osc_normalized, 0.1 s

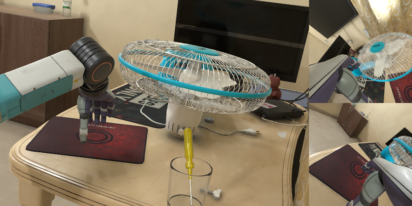R 500 -261 62, 2 4 -100, 42 91 4, 93, tips 15 -9 122, 21 103 119, 4 104 123, -13 105 120, -28 101 99. L 604 -63 382, 0 0 -100, -100 0 0, 93, tips 15 10 122, 21 -103 119, 4 -105 123, -13 -106 119, -28 -102 98. Camera 267 -1095 402, 41 86 -29, 91 -40 12

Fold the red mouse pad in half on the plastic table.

[0.002, 0.000, -0.028, 0.000, 0.000, 0.000, -0.99, 0.000, 0.016, 0.006, 0.000, 0.006, 0.000, 0.000, 0.008, 0.000, 0.000, 0.000, 0.000, 0.000, 0.000, 0.000, 0.000, 0.000, 0.000, 0.000, 0.000, 0.000, -1.00, 0.000, 0.000, 0.000, 0.000, 0.000, 0.000, 0.000, 0.000, 0.000, 0.000, 0.000, 0.000, 0.000, 0.000, 0.000]
